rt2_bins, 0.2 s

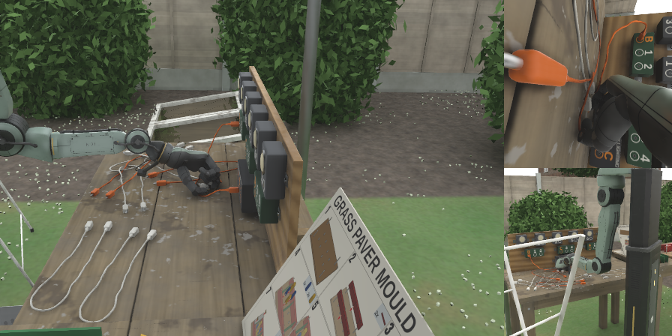R 620 -308 7, 20 -76 -62, 98 21 6, 12, tips 22 35 129, 23 78 131, 8 53 89, -13 49 79. Base. Camera -85 -1376 613, 58 72 -38, 79 -62 3

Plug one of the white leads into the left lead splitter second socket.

0 128 142 128 128 128 128 230 128 128 128 128 128 128 128 128 128 128 128 128 128 128 128
